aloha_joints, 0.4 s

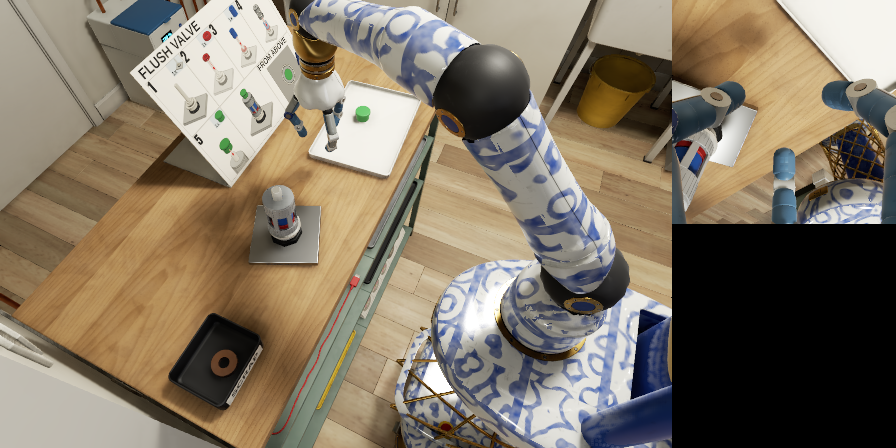R joints -9 35 -38 79 22 74 131, 559 -138 144, 0 0 -100, -95 -32 0, 60, tips 0 -38 146, 33 19 146, -33 19 147. Torso joints 484. Base. Camera 248 400 761, 26 -48 -84, -90 -44 -3
[-0.158, 0.606, -0.672, 1.381, 0.382, 1.286, 2.284, 0.42, 0.000, -0.038, 0.146, 0.033, 0.019, 0.146, -0.033, 0.019, 0.147, 0.484, 0.000, 0.000, 0.000]

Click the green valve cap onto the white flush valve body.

[0.086, 0.733, -0.621, 1.271, 0.424, 1.266, 1.995, 0.42, 0.000, -0.038, 0.147, 0.033, 0.019, 0.146, -0.033, 0.019, 0.147, 0.484, 0.000, 0.000, 0.000]
